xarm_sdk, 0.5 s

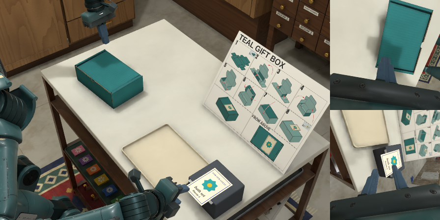R 289 -617 119, 79 7 -61, 62 -9 78, 34. L 564 32 148, 0 -26 -97, -100 2 -1, 0. Base. Camera -211 -1088 1108, 49 52 -70, 72 -70 -1
right.set_servo_cartesian([289.3, -616.8, 119.1, 128.1, -6.5, 90.3])
right.set_gripper_position(263)
left.set_servo_cartesian([564.3, 32.5, 147.7, -179.6, -15.1, -91.4])
left.set_gripper_position(0)
base.move(0.0, 0.0, 0.0)

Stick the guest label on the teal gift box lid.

right.set_servo_cartesian([335.8, -626.3, 81.2, 128.0, -6.4, 89.7])
left.set_servo_cartesian([564.3, 32.5, 147.6, -179.6, -15.1, -91.4])
